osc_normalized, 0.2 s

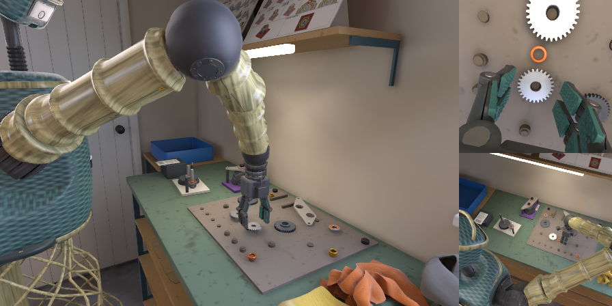R 666 -282 54, 0 1 -100, 100 -3 0, 66. Base. Camera 236 -998 499, 42 87 -26, 90 -43 0

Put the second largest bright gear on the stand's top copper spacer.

[-0.002, 0.002, -0.074, 0.000, 0.000, 0.000, -0.18, 0.000, 0.000, 0.000]
